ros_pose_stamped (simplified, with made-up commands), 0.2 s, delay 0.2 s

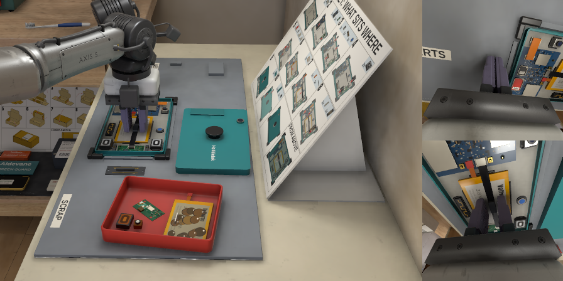R 574 112 30, 0 0 -100, 99 15 0, 19. L 546 269 26, 29 4 -95, 14 -99 0, 1. Base. Camera 850 -690 518, -13 84 -53, 99 16 1
right_pose: {position: {x: 0.5737, y: 0.1125, z: 0.0297}, orientation: {x: 0.652, y: 0.758, z: -0.001, w: 0.002}}
right_gripper: {position: 0.0189}
left_pose: {position: {x: 0.5459, y: 0.2694, z: 0.0264}, orientation: {x: -0.986, y: -0.072, z: -0.150, w: 0.010}}
left_gripper: {position: 0.0006}
base: {forward: 0.0000, left: 0.0000, turn_left: 0.000}

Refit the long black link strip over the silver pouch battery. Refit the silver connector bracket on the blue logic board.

right_pose: {position: {x: 0.5737, y: 0.1124, z: 0.0332}, orientation: {x: 0.653, y: 0.757, z: -0.001, w: 0.002}}
right_gripper: {position: 0.0158}
left_pose: {position: {x: 0.5458, y: 0.2694, z: 0.0264}, orientation: {x: -0.986, y: -0.072, z: -0.150, w: 0.010}}
left_gripper: {position: 0.0004}
base: {forward: 0.0000, left: -0.0001, turn_left: 0.000}
